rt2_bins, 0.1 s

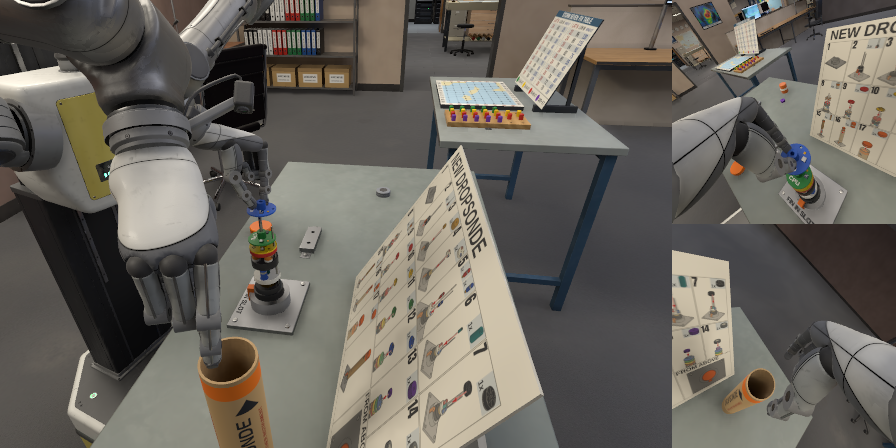R 711 -384 312, 0 0 -100, 70 -71 0, 48, tips 11 7 134, 16 95 135, 7 47 80, -11 43 71. L 540 -69 246, 28 -4 -96, -25 -97 -4, 3, tips 16 -33 134, 18 -57 135, 7 -48 71, -11 -46 63. Base. Camera 933 -574 566, -37 77 -52, 90 43 -1

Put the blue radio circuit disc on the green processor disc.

0 128 128 128 128 128 128 137 128 128 128 128 128 128 128 128 128 128 128 128 126 129 128 128 127 123 255 128 128 128 128 128 128 128 128 128 128 128 128 128 128 128
